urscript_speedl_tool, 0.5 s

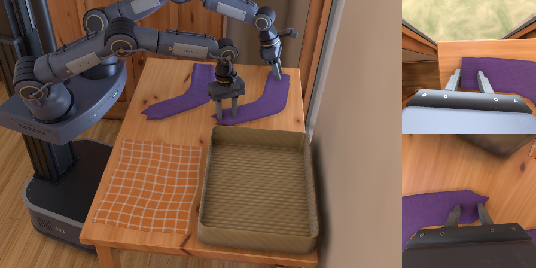R 97 927 1136, 6 99 -13, -93 1 -36, 41. L 301 926 1379, 33 94 -12, -25 -3 -97, 41. Base. Camera 1742, 1 67 75, 100 -1 0

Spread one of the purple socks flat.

speedl(in_tool([-0.001, -0.001, 0.007, -0.01, 0.00, 0.00]), a=5) # right
rq_move(180) # right
speedl(in_tool([-0.003, 0.004, 0.006, 0.01, 0.00, 0.00]), a=5) # left
rq_move(185) # left
set_base([0.000, 0.000, 0.000])
